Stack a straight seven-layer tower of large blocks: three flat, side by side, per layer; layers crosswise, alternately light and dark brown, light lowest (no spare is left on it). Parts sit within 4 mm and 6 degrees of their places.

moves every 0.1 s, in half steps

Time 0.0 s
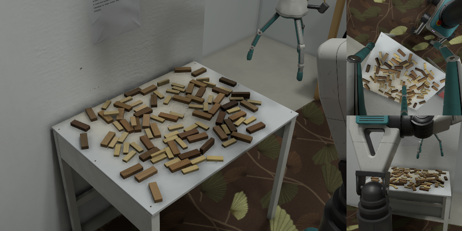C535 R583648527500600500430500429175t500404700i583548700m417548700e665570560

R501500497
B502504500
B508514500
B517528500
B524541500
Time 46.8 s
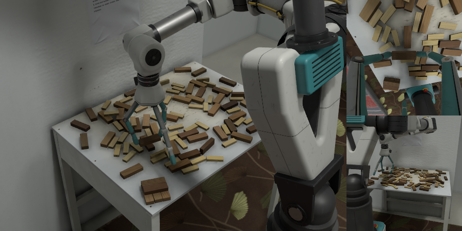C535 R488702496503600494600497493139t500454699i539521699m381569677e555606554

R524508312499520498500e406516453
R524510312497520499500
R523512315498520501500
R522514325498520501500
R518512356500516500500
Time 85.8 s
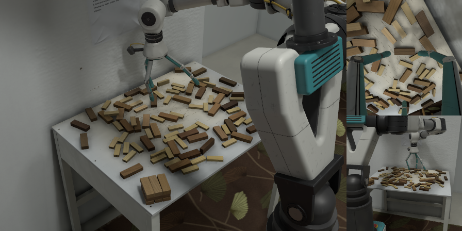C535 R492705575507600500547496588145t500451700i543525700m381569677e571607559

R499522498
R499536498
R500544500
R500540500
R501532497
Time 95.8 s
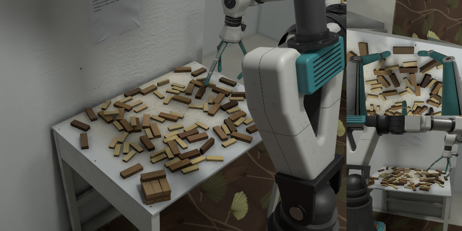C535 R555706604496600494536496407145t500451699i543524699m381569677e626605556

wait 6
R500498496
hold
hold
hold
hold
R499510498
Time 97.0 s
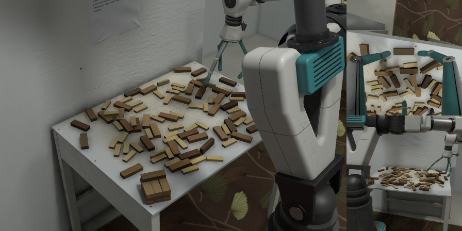C535 R556705604496600494536496407145t500451699i543524699m381569677e627605556

R499522498
R499536498e482510505
R499544498e480512506
R501540497
R501532497
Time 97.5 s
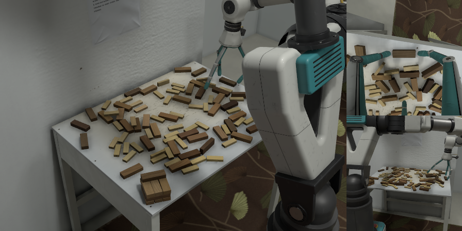C535 R555712604496600494536496407145t500451699i543524699m381569677e624606556

hold
hold
hold
hold
Rt500505500i496498500
hold
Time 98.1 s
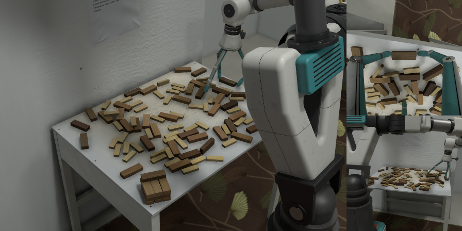C535 R555714604496600494536496407143t500452699i542524699m381569677e624607556

hold
hold
Rt500502501i497498500
Ri496497500
Rt500503501i496497500
Rt500503500i496496500
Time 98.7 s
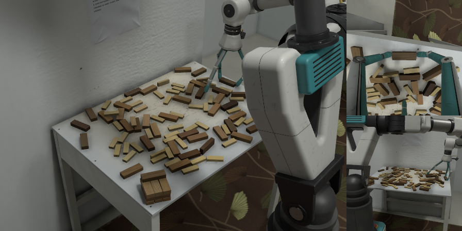C535 R555714604496600494536496407139t500455700i538523700m381569677e624607556

Rt500503499
Rt500503498i497495500
hold
hold
R498462496
R495424487500498500500
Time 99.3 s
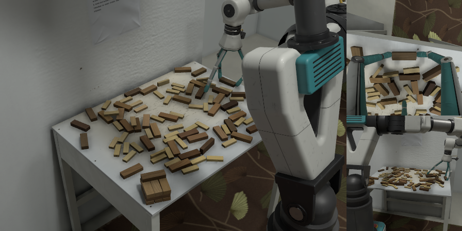C535 R556713604496600494536496407139t500455699i539522700m381569677e624607556

R484404461500494500500
R470414427500488500500
R451446388500478500500
R439472356499472498500
R429490334499468498500e493494504
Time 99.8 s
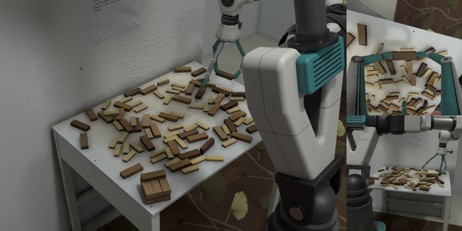C535 R549699590496600494544497410139t500455699i539522700m381569677e629602555

R427496326499468498500e478494510
R425500322500468500500e466494514
R425500322498468501500
R426500324498468501500
R426500324497468499500
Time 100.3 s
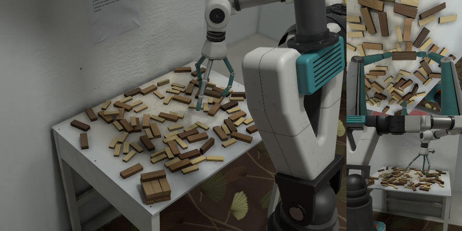C535 R535699556498600494563497422139t500455699i539522700m381569677e622601557

R426500324498468501500e401508523
R426500324498468501500e385506523
R426500324498468501500e372508519
R427500326500468500500e355508512
R427500326500466500500e341512504
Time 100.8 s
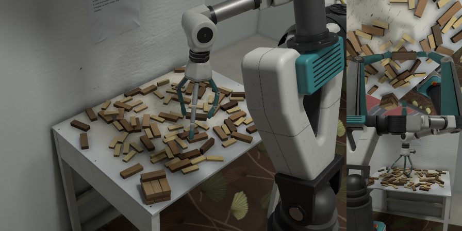C535 R520699522499600494578497438139t500455699i539522700m381569677e599603562

R427500326500466500500e330514492
R427500326498466501500e325518478
R425502327498468501500e319520463
R427500326498468501500e320520447
R428502328498468501500e323522432
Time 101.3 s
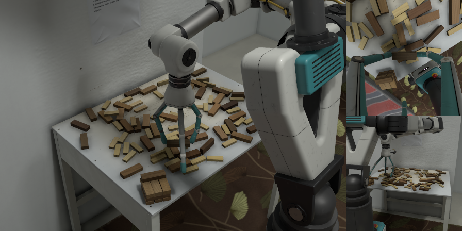C535 R506698488501600493590496457139t500455699i539522700m381569677e562605557

R428500332500470500500e329520419
R433500341500470500500e345520411
R443500369498476501500e380516421
R461502403498482501500
R479502443
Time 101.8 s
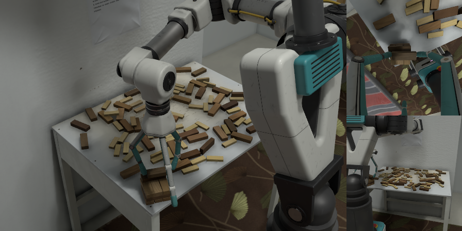C535 R494698459503600494597496475139t500455699i539522700m381569677e533609540

hold
hold
hold
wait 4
R500502500
hold
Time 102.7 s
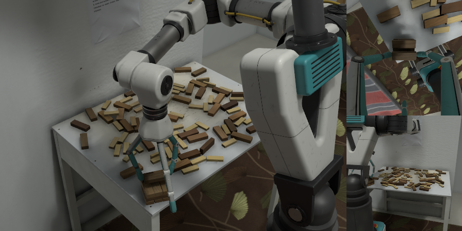C535 R492698456502600493597496477139t500455699i539522700m381569677e530609538

hold
R499510498
R499518498500502500500
R497526499
R498528501
R498526501
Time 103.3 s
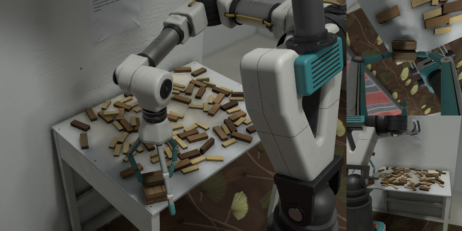C535 R492701456502600493597496476139t500455699i539522700m381569677e531611538

R499520503
hold
hold
hold
Rt500494501i505503500
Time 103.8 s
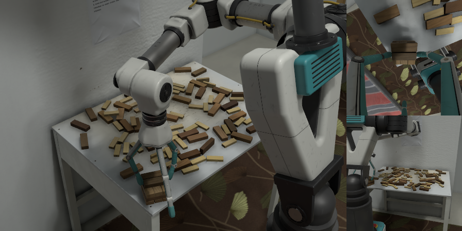C535 R492704457502600493597496476139t500455699i538522700m381569677e531612538

Rt500490502i509505500
Rt500488502i512507500
R501502497t500498500i502501500
Rt500505499i496498500
Rt500506499
